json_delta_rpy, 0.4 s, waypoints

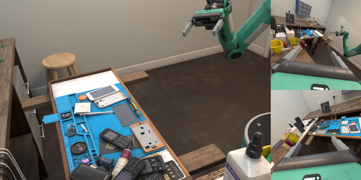R 380 -557 250, 93 -18 -31, -25 -95 -21, 110. L 615 21 318, -3 -97 -25, -99 -1 15, 110. Camera 1285 -413 572, -76 -36 -54, -39 92 -6

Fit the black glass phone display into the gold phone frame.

{"right": {"position": {"x": 0.1, "y": 0.1, "z": -40.0}}, "left": {"position": {"x": 0.0, "y": 0.1, "z": -40.0}}}
